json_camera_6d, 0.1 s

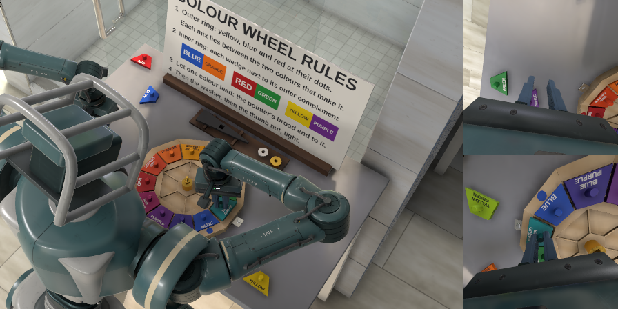R -27 123 1547, 4 59 81, -99 -11 12, 12. L -354 -73 1642, -4 55 83, 91 37 -20, 27. Base. Camera 1401, 4 -55 -83
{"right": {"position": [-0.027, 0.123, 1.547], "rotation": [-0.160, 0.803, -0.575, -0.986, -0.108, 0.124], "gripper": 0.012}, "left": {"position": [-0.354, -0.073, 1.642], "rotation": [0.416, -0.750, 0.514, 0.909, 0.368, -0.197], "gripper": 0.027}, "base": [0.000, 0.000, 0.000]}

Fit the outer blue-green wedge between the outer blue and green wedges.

{"right": {"position": [-0.031, 0.122, 1.550], "rotation": [-0.160, 0.805, -0.572, -0.986, -0.110, 0.122], "gripper": 0.008}, "left": {"position": [-0.354, -0.073, 1.642], "rotation": [0.416, -0.750, 0.514, 0.909, 0.368, -0.198], "gripper": 0.027}, "base": [0.000, 0.000, 0.000]}
